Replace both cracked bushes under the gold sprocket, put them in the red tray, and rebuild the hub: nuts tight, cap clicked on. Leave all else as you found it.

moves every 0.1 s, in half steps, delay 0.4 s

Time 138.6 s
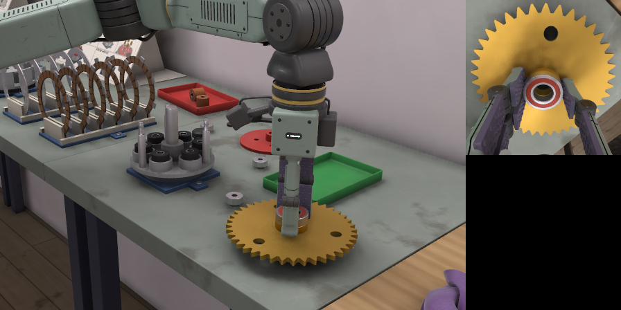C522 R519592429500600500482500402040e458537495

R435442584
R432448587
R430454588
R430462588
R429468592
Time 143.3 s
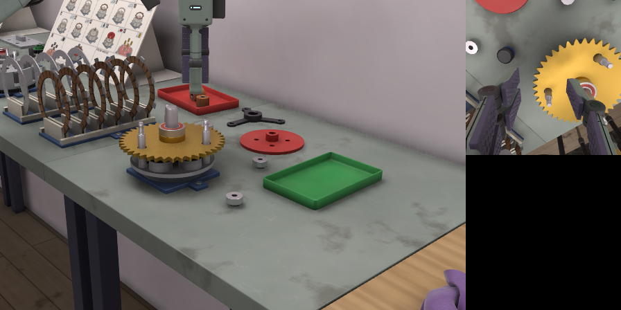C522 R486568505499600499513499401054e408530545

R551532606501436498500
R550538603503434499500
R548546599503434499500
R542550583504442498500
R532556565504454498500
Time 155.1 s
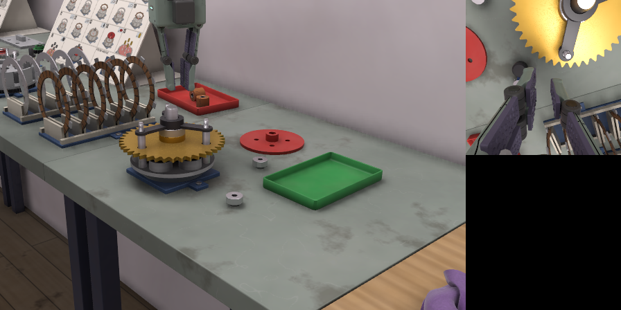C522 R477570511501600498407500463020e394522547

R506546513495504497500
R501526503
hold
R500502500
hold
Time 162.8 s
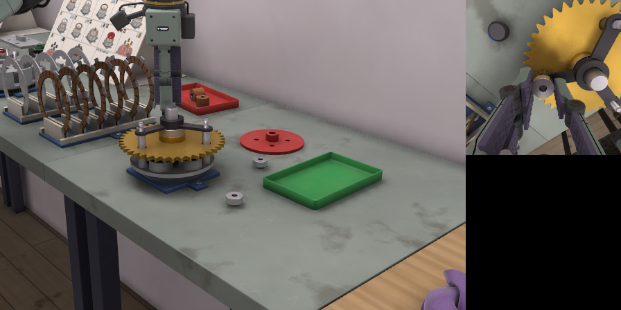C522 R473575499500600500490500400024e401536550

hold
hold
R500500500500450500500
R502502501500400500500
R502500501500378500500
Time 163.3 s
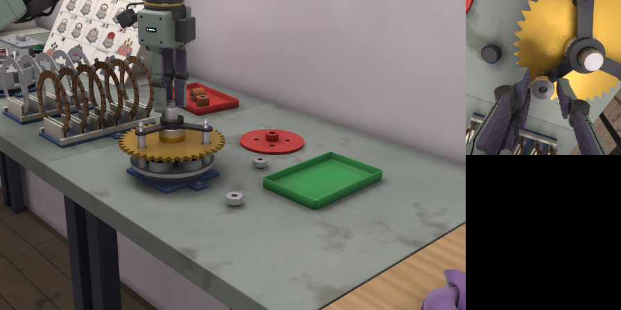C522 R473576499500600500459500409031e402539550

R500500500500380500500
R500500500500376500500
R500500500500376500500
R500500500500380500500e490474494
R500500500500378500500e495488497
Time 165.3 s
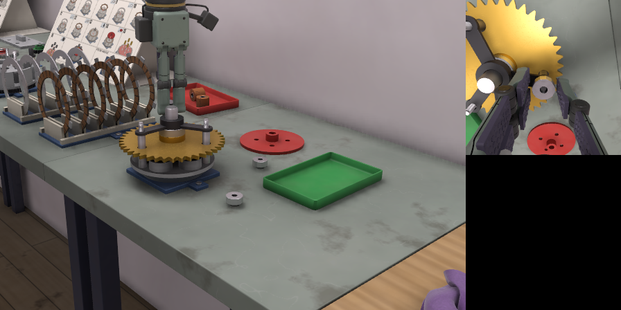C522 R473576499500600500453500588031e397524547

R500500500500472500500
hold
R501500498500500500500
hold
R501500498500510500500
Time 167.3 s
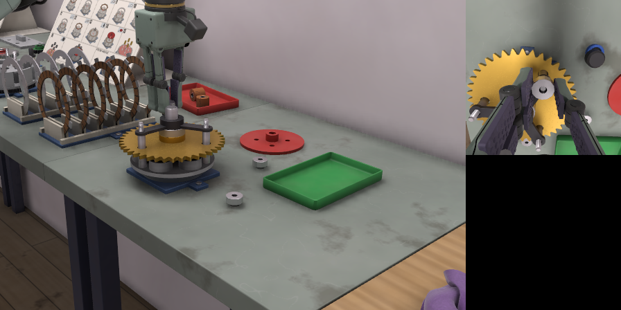C522 R473576499500600500577500564023e400533549

R500500500500624500500e504506500
R500500500502622501500e501496498
R500500500502622501500e502504501
R502500501500624500500e498494499
R502500501500624500500
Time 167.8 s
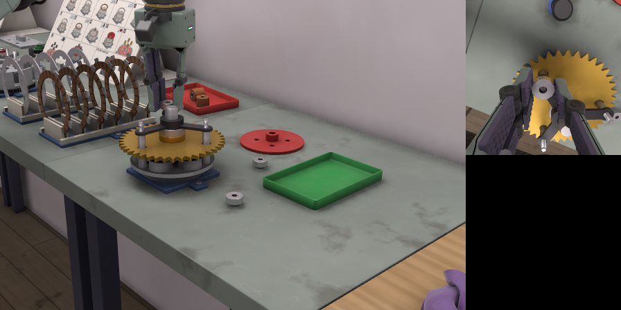C522 R473576499500600500591500458023e400533549

R502500501500620500500e512524503
R502500501500614500510
R502500501501572498507
R502500501501526498500
R498500499500506500500
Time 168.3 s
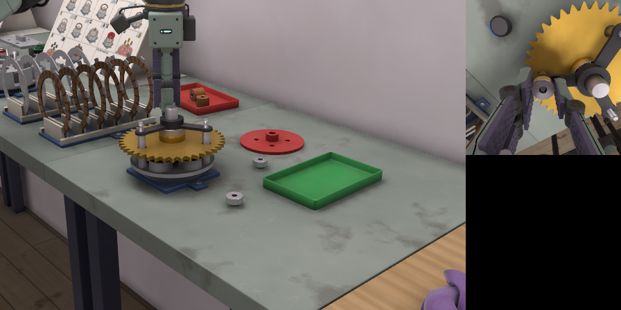C522 R473576499500600500501500400023e400535550

hold
hold
R500500500500450500500
R500500500500400500500
R500498500500380500500
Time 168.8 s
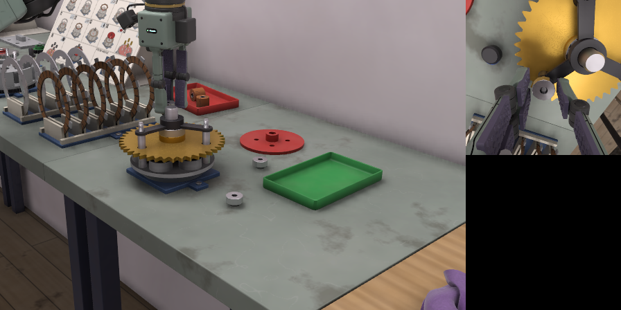C522 R473576499500600500458500409031e402539550

R500498500500378500500
R500500500500378500500
R500500500500378500500e481448485
R500500500500378500500e487468491
R500498500500380500500e493486496
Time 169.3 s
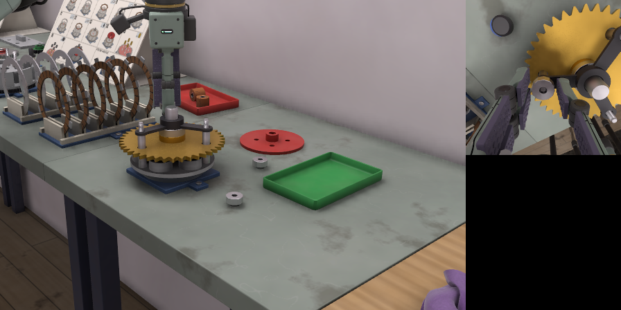C522 R473576499500600500526500403031e400534549

R500500500498376499500e499504502
R500500500500376500500e499502502
R500500500500378500500e499502502
R500500500500376500500e502504501
R500500500500378500500e500500500
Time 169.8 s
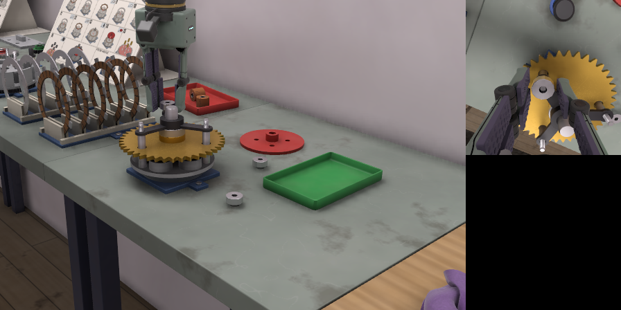C522 R473576499500600500598500481031e397524547

R500500500500378500500e502504501
R500500500501378498500e498498499
R500500500500380500500e500502500
R500500500500378500500e502502501
R500500500500376500500e500500500
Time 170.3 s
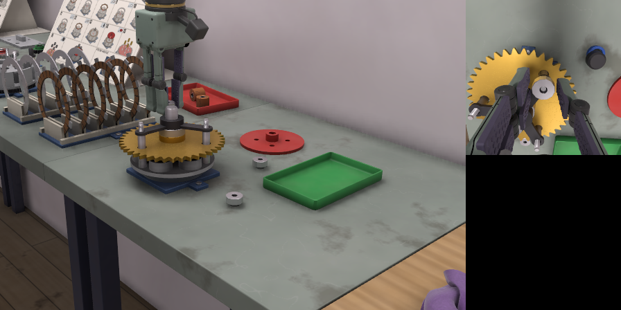C522 R473576499500600500559500581031e397525547

R500500500500376500500e502502501
R500500500500378500500e499494497
R500500500500378500500e502502501
R500500500500388500482e499496497
R500500500500428500500
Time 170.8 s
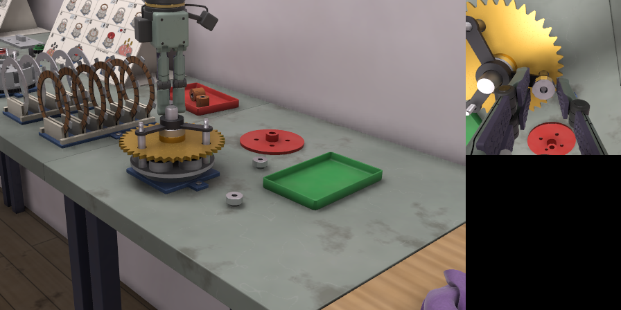C522 R473576499500600500463500593031e397525547

hold
R500498500500496500500
hold
hold
R501498498500508500500
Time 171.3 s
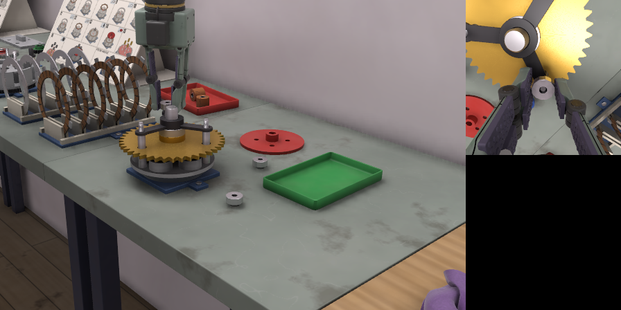C522 R473576499500600500402500520025e396524547

R501498498500550500500
R501498498500596500500
R501498498500618500500
R501498498500624500500
R500498500500624500500e511524505
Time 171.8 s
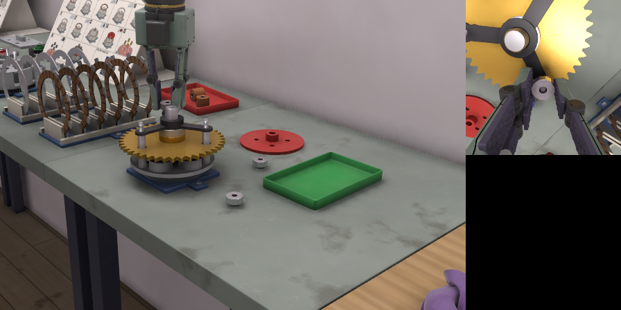C522 R473576499500600500403500526023e396523547

R500498500500624500500e508516503
R500498500500622500500e500500500
R500498500500622500500e503502499
R500498500500622500500e501496498
R500498500500622500500e506504499
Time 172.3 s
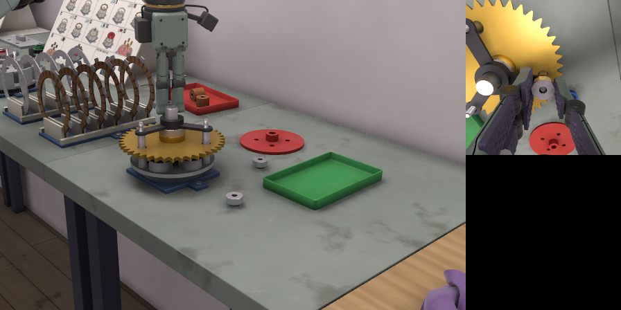C522 R473576499500600500477500597023e400533549

R500498500500624500500e501496498
R500498500500622500500e506504499
R500498500502622501500e501496498
R500498500502624501500e502504501
R500498500500624500500e498494499
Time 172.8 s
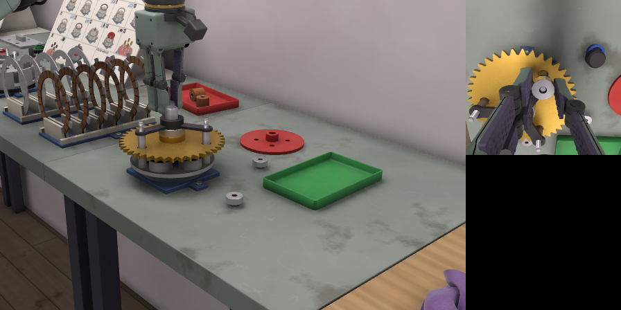C522 R473576499500600500577500563023e400534550

R500498500500622500500e498494499
R500498500500624500500e499492497
R500498500500624500500e500500500
R500500500500622500500e500498500
R500500500500624500500
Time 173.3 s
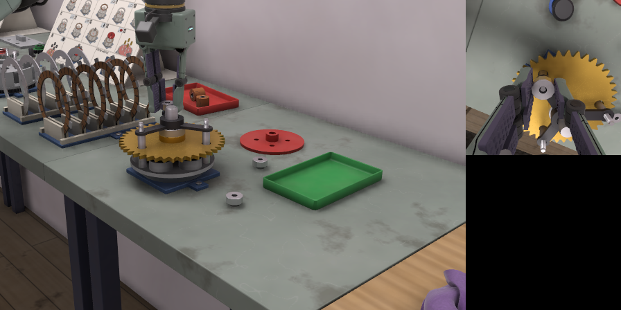C522 R473576499500600500591500458023e400534550

R500500500500624500500e512526503
R500500500500616500510e503504499
R500498500500572500507
hold
hold
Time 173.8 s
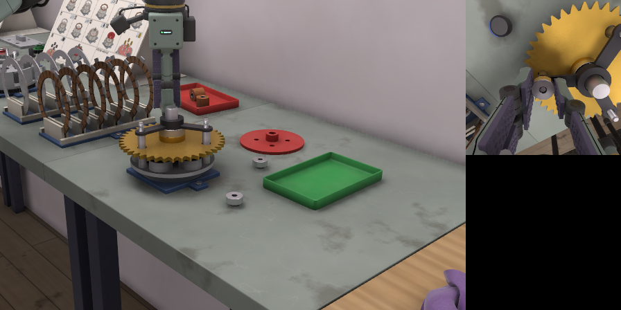C522 R473576499500600500513500401023e400535550

R500502500500500500500
hold
hold
hold
R500498500500454500500
R500498500500408500500
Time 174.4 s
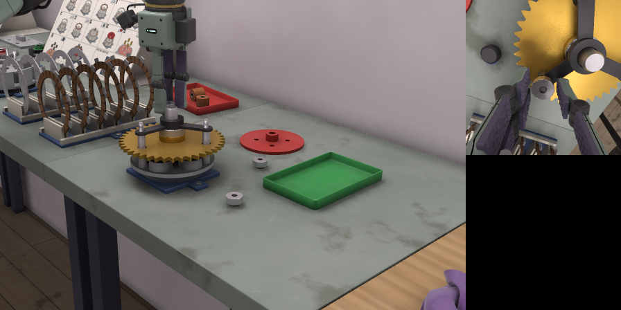C522 R473576499500600500459500409031e401536550

R499498502500388500500e481450488
R500500500500388500500
R500500500500388500500
R500500500500388500500e496486495
R502498501500386500500e502508504
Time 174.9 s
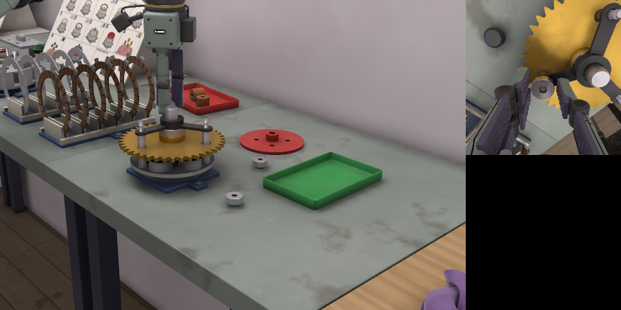C522 R473576499500600500500500400031e400532549

R502500501500386500500e500508504
R500500500501386498500e500502500
R498500499500390500500e498496499
R500500500500388500500e500500500
R502500501500386500500e498496499
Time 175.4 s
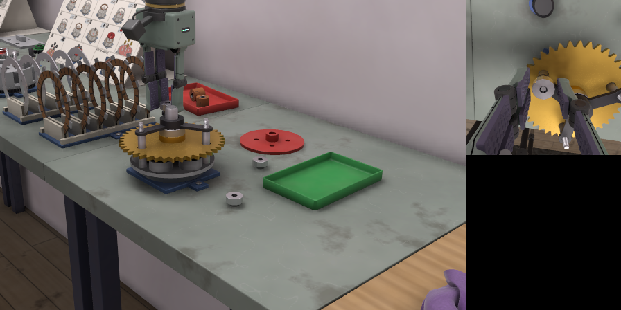C522 R473576499500600500580500440031e397525547

R500500500500386500500e500500500
R500498500500386500500e498496499
R500500500500388500500e501508503
R500500500500388500500e498498499
R500500500500388500500e502502501
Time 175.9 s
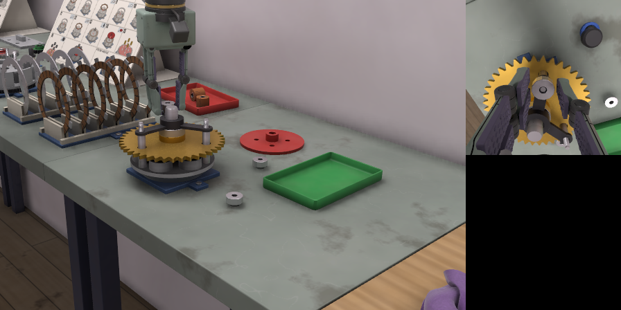C522 R473576499500600500588500548031e397525547

R500500500500394500482e498494499
R500502500500432500500
R500500500
hold
R500500500500500500500
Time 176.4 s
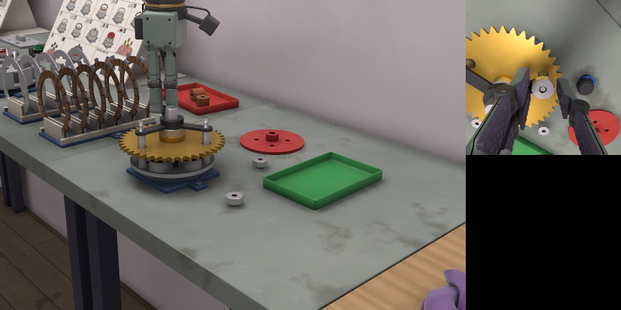C522 R473576499500600500505500600031e397525547

hold
hold
hold
R500500500500508500500
R500500500500546500500
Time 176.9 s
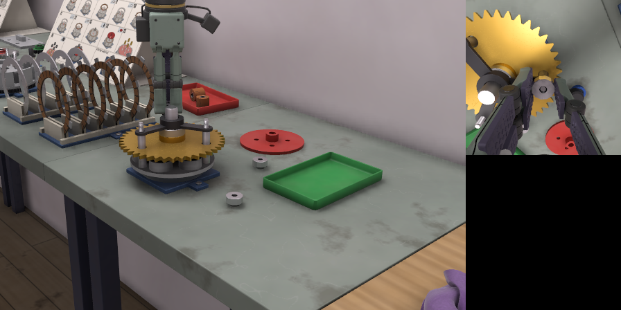C522 R473576499500600500485500599024e396523547

R500500500500588500500
R500500500500608500500
R500500500500612500500
R500500500500610500500e508524505
R500500500500612500500e503512502
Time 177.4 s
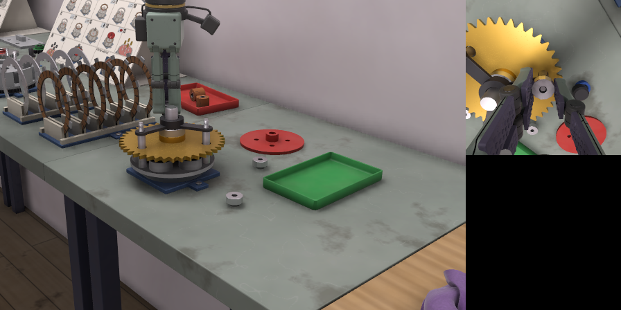C522 R473576499500600500498500600023e397525547

R500500500500612500500e500500500
R499500502500614500500e500500500
R499500502500612500500e501508503
R499500502500612500500e500502500
R499500502500614500500e500500500
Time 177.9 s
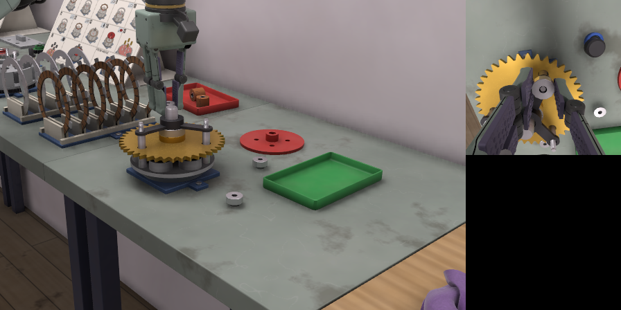C522 R473576499500600500589500546023e400533549

R499500502500612500500e498496499
R499500502500614500500e502508501
R501500503500612500500e501498498
R502500501500612500500e502504501
R502500501500610500500e498492499
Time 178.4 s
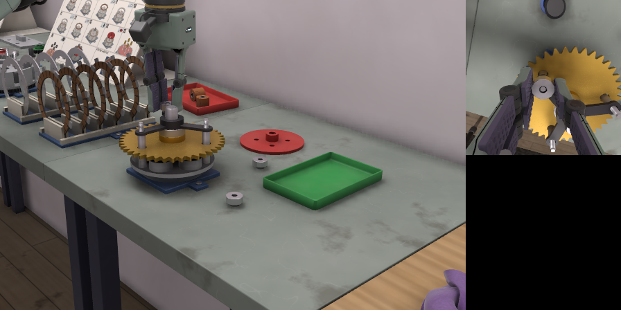C522 R473576499500600500584500446023e400534549

R502500501500614500500e500500500
R502500501500606500500
R502500501500566500500
R502500501500528500500
hold
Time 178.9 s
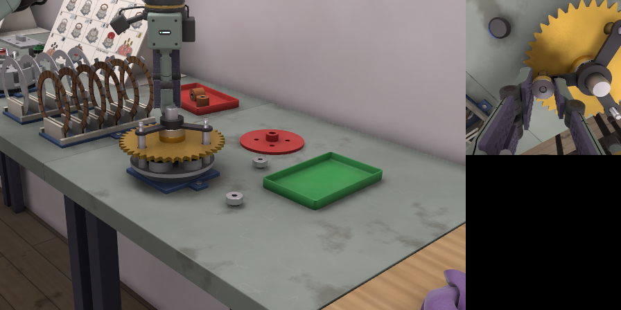C522 R473576499500600500498500400023e400534549

hold
R502500501500502500512
hold
hold
hold
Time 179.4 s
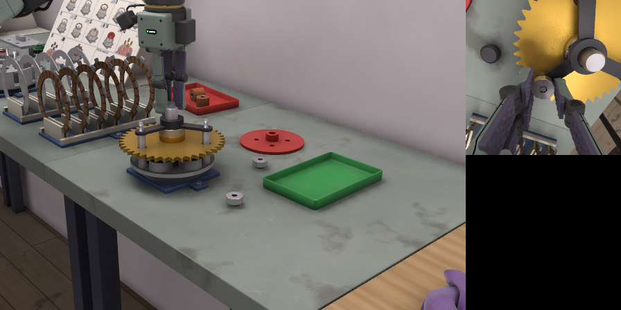C522 R472576499500600500459500409023e401536550

R498496499
R498478499
R503460499500494500503
R518456497500474500500
R537468495500450500500
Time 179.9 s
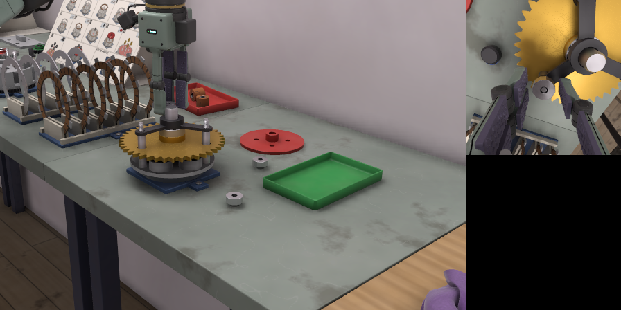C522 R473576499500600500458500409035e401537550

R550486492500420500500
R558502492500396500500
R562512492500386500500
R562518492501384498500
R559522493501384498500e543496477
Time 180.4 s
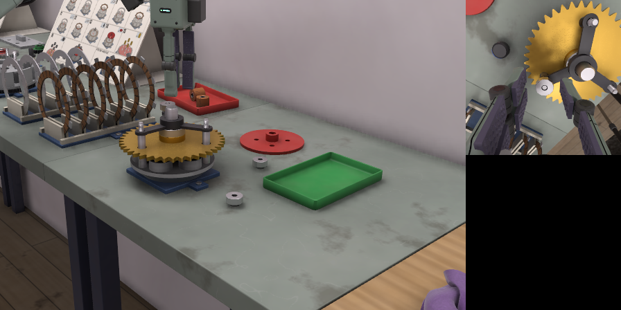C522 R478568498500600500483500401038e404530547

R558526492501384498500e544504479
R558530492500384500500e544510479
R555530492501386498500e543518480
R552534493501386498500
R546538494501386498500
